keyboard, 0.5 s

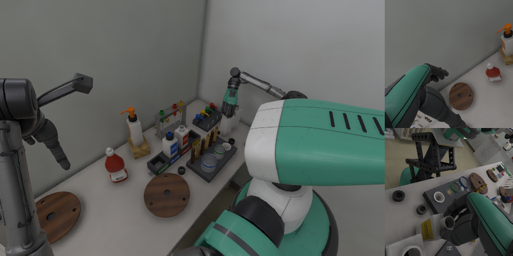R 262 629 801, 1 100 0, -22 0 -98, 25, tips 15 26 125, 22 65 126, 4 67 126, -13 64 122, -28 67 109. L -288 328 254, 1 100 1, 74 0 -67, 96, tips 15 12 123, 21 -106 124, 4 -106 125, -13 -107 122, -28 -104 102. Base. Camera 800, 5 69 72, 100 -7 0

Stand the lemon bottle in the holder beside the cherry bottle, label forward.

R> r4 s1 x17 thumb 1 19 -5 index -1 -5 -3 middle 0 -6 -2 ring 0 -1 0 little 0 -2 0
